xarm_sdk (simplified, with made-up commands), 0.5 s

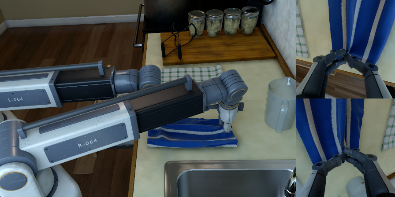R 661 -348 958, 30 23 -93, 67 65 37, 0, tips 0 -5 143, 12 3 144, -12 7 145. L 511 -183 959, 26 17 -95, -69 -66 -30, 0, tips 0 4 143, 12 -7 146, -12 -5 145. Camera -27 -782 1693, 50 61 -61, 73 -67 -7
right.set_servo_cartesian([661.4, -347.6, 957.7, 158.1, 2.4, 133.1])
right.set_gripper_position(0)
right.move_thumb(0.0, -5.3, 142.6)
right.move_index(11.5, 3.4, 143.8)
right.move_middle(-11.5, 7.0, 145.1)
left.set_servo_cartesian([510.9, -183.4, 958.8, -162.6, -3.2, -47.0])
left.set_gripper_position(0)
left.move_thumb(0.0, 4.3, 143.0)
left.move_index(11.5, -7.1, 145.6)
left.move_middle(-11.5, -5.2, 144.8)

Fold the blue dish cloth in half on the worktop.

right.set_servo_cartesian([669.1, -340.3, 954.2, 157.0, 2.5, 133.6])
right.move_thumb(0.0, 0.9, 139.1)
right.move_index(11.5, -1.1, 141.8)
right.move_middle(-11.5, -0.8, 141.9)
left.set_servo_cartesian([516.4, -176.9, 954.2, -159.2, -3.4, -46.2])
left.move_thumb(0.0, -4.0, 138.9)
left.move_index(11.5, 1.6, 141.7)
left.move_middle(-11.5, 0.2, 142.6)
